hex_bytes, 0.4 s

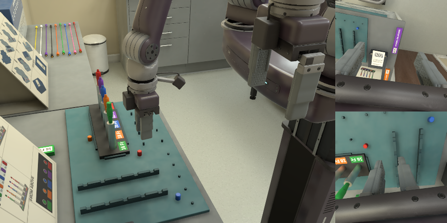R -54 483 671, 0 100 1, 38 1 -93, 28. L 165 238 429, 0 100 -1, 30 -1 -95, 94. Base. Camera 644, 1 54 84, 100 -1 0

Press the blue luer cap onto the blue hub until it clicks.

9C0C0C9EA8038179A6B4D8058017FF800800800000800800800
